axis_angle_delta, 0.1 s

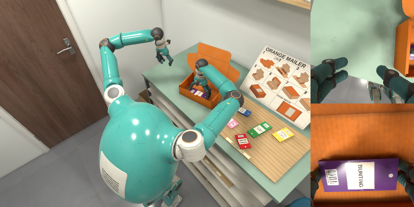R 541 8 18, 0 0 -100, 1 -100 0, 121, tips 0 -75 145, 12 63 146, -12 63 146. L 513 255 187, 21 -1 -98, -2 -100 0, 45, tips 0 31 146, 12 -31 146, -12 -31 147. Base. Camera -252 -439 979, 43 50 -75, 65 -75 -12

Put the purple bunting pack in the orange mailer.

right position: 0.0 0.0 -0.1; rotation: 0.95 0.32 0.05 0.3; gripper: 12.1; thumb: 0.0 -0.1 0.0; index: 0.0 0.1 0.0; middle: 0.0 0.1 0.0
left position: 0.0 0.0 0.0; gripper: 4.6; thumb: 0.0 0.0 -0.1; index: 0.0 0.0 0.0; middle: 0.0 0.0 0.0
base: 0.0 0.0 0.0
